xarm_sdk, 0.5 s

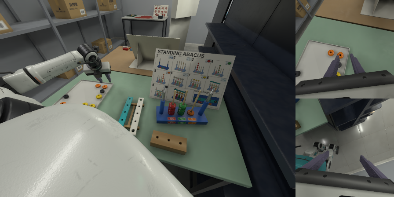R 250 -340 287, 0 0 -100, 0 -100 0, 128. L 341 678 86, 28 41 -87, 82 -57 0, 44. Base. Head 46 44. Camera 127 59 493, 50 52 -69, 72 -70 0
right.set_servo_cartesian([250.4, -339.8, 286.7, -179.9, 0.0, 0.0])
right.set_gripper_position(850)
left.set_servo_cartesian([340.7, 678.1, 85.6, 179.8, -29.8, 55.4])
left.set_gripper_position(295)
base.move(0.0, 0.0, 0.0)
head.move(45.9, 44.0)

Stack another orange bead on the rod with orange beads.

right.set_servo_cartesian([250.6, -340.0, 286.8, -180.0, 0.0, 0.0])
left.set_servo_cartesian([307.1, 761.5, 61.6, 180.3, -30.2, 55.7])
base.move(-0.2, 0.0, 0.0)
